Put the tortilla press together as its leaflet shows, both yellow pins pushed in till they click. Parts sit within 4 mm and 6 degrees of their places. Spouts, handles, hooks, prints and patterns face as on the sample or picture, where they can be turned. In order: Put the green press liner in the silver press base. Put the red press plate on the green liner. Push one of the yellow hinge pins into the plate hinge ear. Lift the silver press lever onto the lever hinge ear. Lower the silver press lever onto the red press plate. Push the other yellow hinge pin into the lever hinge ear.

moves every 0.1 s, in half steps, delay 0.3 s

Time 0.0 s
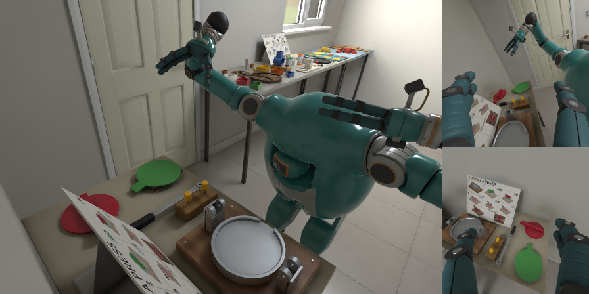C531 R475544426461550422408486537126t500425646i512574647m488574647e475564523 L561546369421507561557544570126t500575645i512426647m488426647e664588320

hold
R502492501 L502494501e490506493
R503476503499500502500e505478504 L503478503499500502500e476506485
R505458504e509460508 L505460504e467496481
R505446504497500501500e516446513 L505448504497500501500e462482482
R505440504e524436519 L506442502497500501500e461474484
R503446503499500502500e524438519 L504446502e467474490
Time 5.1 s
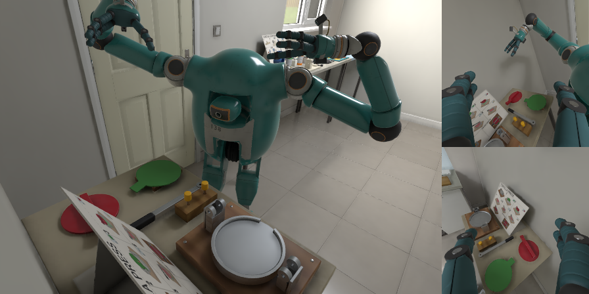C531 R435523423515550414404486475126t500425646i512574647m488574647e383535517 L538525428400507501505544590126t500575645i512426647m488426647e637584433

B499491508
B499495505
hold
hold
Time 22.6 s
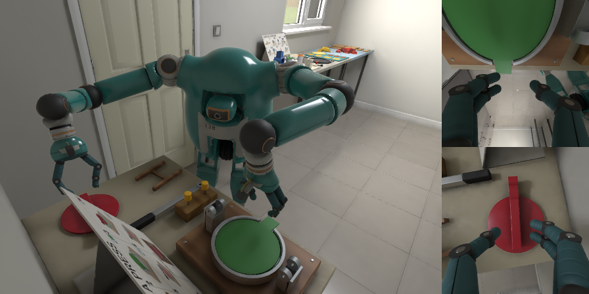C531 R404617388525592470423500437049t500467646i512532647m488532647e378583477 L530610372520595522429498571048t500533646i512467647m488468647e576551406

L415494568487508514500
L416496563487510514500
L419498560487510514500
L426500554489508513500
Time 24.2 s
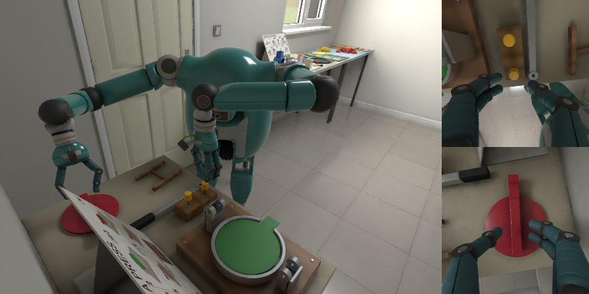C531 R405622387525592470423500436042t500470646i512529647m488529647e379584477 L492611401501600500440501580040t500529646i512471647m488472647e566548406

R506526492t500506500i500495500m500495500 L500526500t500494500i500505500m500506500
R505516495t500506500i500495500m500495500 L500518500t500494500i500505500m500506500
Rt500506500i500495500m500495500 Lt500494500i500505500m500506500
R502502499t500506500i500495500m500495500 Lt500494500i500505500m500506500
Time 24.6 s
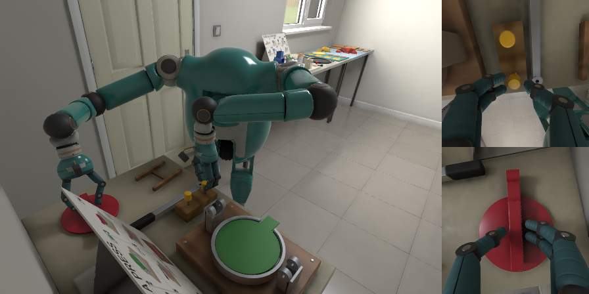C531 R407630384525592470423500436030t500477646i512524647m488524647e381589475 L492620401501600500440501580027t500522646i512477647m488479647e566553405

Rt500501500i500495500m500495500 Lt500494500i500505500m500506500
Rt500502499i500499500m500499500 Lt500499499i500505500m500501499
Rt500513494i500491496m500491496 Li500505500
Rt500526487i500482492m500482492 Lt500494498i500502499m500505498
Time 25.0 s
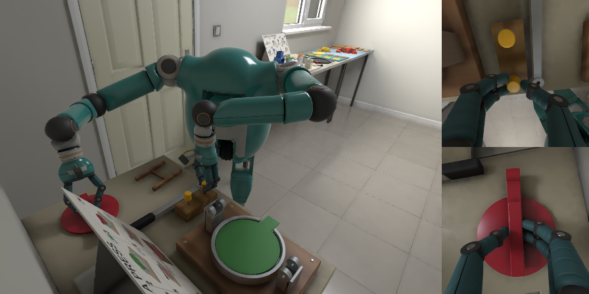C531 R407632384525592470423500436019t500483646i512519647m488519647e382590474 L492621401501600500440501580016t500516646i512482647m488484647e566554405

Rt500533480i500475488m500475488 Lt500491497i500502498m500506498
Rt500532481i500476489 Lt500492498i500501499m500505499
R500496500t500531482 L500496500t500494498i500503499
R500476500 L500480500m500506499
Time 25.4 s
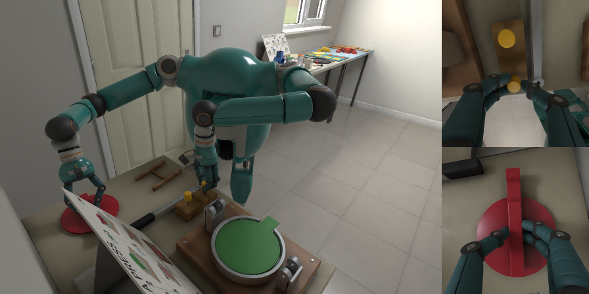C531 R407632384525592470423500436016t500484645i512517646m488517646e382590474 L492621401501600500440501580014t500515646i512484647m488485647e566554405

R502450501 L500460500
R517424508500498500500 L500444500
R535412519 L506440500499500502500
R556412530500496500500 L526452488491500513500i500504498
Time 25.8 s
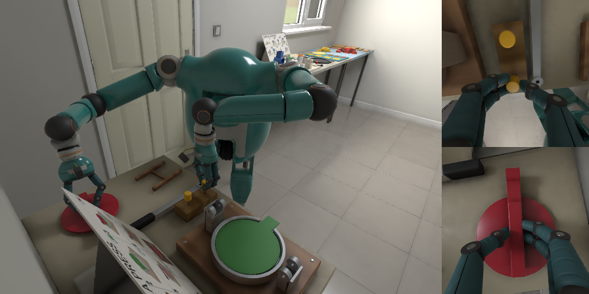C531 R407629384525592470423500436015t500485645i512517646m488517646e382590474 L492618400501600500440501580013t500514646i512483647m488485647e566554405

R573420537500494500500 L546472479486500525500t500494498
R585430534500494500500 L558488471482500530500m500506498
R591434526500494500500 L560496468480500533500i500504499
R596444510 L560500468480500533500
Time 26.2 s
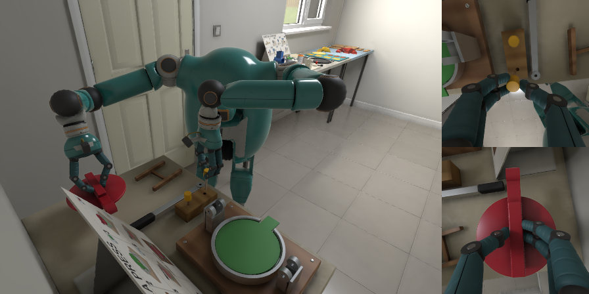C531 R416612389525592471424500434015t500485645i512517646m488517646e380583473 L495607399495600495440501580013t500514646i512483647m488485648e571547406

R600454494502496499500 L558502471482500532500e614512542
R605468474 L560502470480500533500
R603480460500496500500 L560500468480500533500
R601486453 L560502468480500533500i500505499
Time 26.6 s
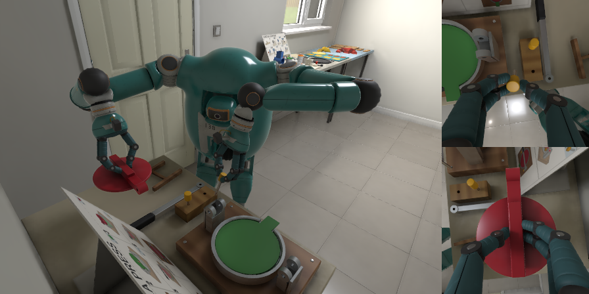C531 R437599392526592471427499432015t500485645i512517646m488517646e383579466 L507606392471594481441498580013t500514646i512483646m488485648e596550411

R600490449499498498500 L558504469480498531500t500493498
R599494447499498498500 L557506467478496531500
R599494445 L559508465478496531500i500505498
R597494445498498501500 L558512463477496529500
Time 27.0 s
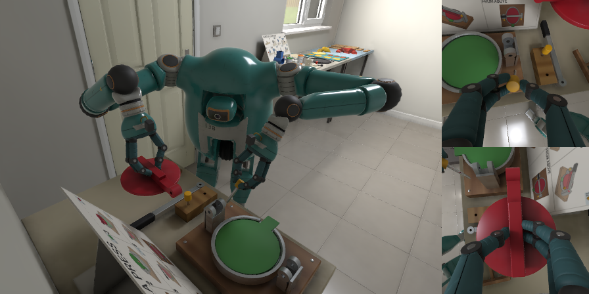C531 R459596383526592473428500430015t500485645i512517646m488517646e396578449 L520607384450580468441495581013t500514646i512484647m488485648e618553423

R597494447 L557514461475494530500
R599494447500498500500 L557518459475492530500
R597494445 L555520459475492528500
R588494450498498499500 L549524461477492523500
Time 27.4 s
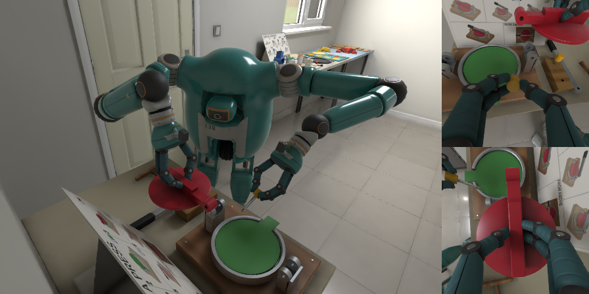C531 R480595371527592473429500429015t500485645i512517646m488517646e414575436 L532608376435561454440496580012t500514646i512484647m488485648e632555438

R577494457 L544524465479490521500
R574494460 L541522463479488521500
R579496455500498500500 L547526460479486521500
R581506454 L552530456477486521500
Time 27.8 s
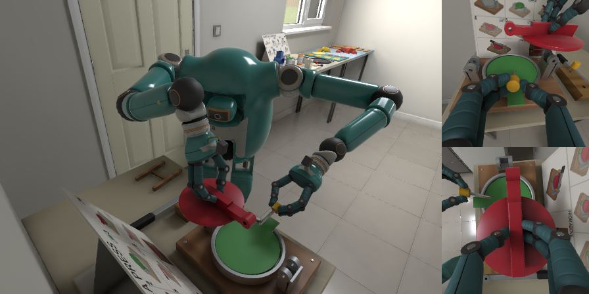C531 R500595360528592473430500428015t500485645i512517646m488517646e435570427 L543613367429539441436498577012t500514646i512484647m488485648e639565447

R567532464 L554532456475486522500
R543554477498500499500 L549530459476486519500e474592526
R517554487 L533524470484488515500e477560513
R503540495 L521514479488492510500e483534505
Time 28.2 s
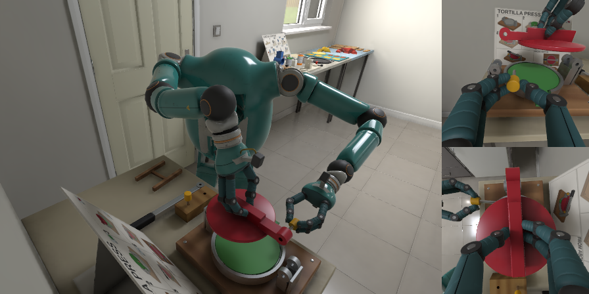C531 R517597351528593474431501427015t500485645i512517646m488517646e458562426 L553618358430517430429500571012t500514646i512484647m488485648e639587455

R500518500 L510506491493496504500e490516501
Le496506501
Rt500530484i500475489 L500500500501498502500
hold
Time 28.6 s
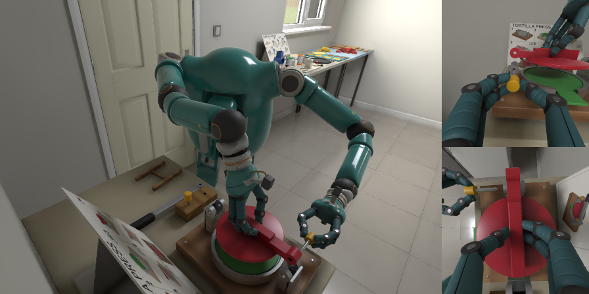C531 R521607348528592473431500427015t500485645i512517646m488517646e467564427 L560622352434502425425501566012t500514646i512484647m488485648e635601459

R498496501 L498500501500500500500
Lt500490495i500507497m500510496
R498496501497500503500 L498498501t500480490i500515494m500518492
R499498502 L498500499502502499500t500470482i500524489m500526487e504486491
